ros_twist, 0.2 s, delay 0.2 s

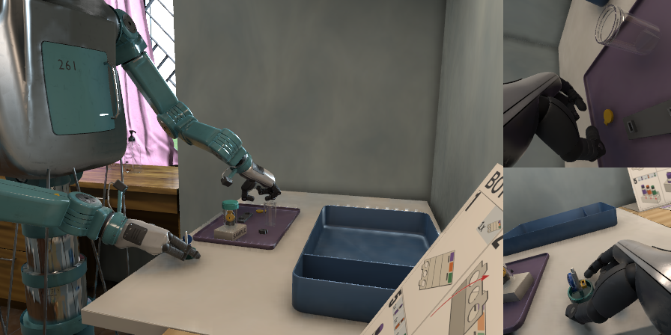R 383 -32 15, 37 74 -56, 90 -44 2, 33, tips 15 14 125, 15 80 126, 6 43 74. L 439 329 38, -23 46 -86, -90 -44 0, 17, tips 17 -24 106, 17 -70 107, 6 -43 74. Base. Camera 754 -732 326, -30 94 -17, 95 30 0

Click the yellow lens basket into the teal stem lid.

right_twist: {linear: {x: 0.001, y: 0.000, z: -0.010}, angular: {x: 0.00, y: 0.00, z: 0.45}}
right_gripper: {position: 0.032}
right_thumb: {thumb_x: 0.000, thumb_y: 0.000, thumb_z: 0.000}
right_index: {index_x: 0.000, index_y: 0.000, index_z: 0.000}
right_middle: {middle_x: 0.000, middle_y: 0.000, middle_z: 0.000}
left_twist: {linear: {x: 0.001, y: 0.000, z: -0.010}, angular: {x: 0.00, y: 0.00, z: 0.00}}
left_gripper: {position: 0.017}
left_thumb: {thumb_x: 0.000, thumb_y: 0.000, thumb_z: 0.000}
left_index: {index_x: 0.000, index_y: 0.000, index_z: 0.000}
left_middle: {middle_x: 0.000, middle_y: 0.000, middle_z: 0.000}
cmd_vel: {linear: {x: 0.000, y: 0.000}, angular: {z: 0.00}}
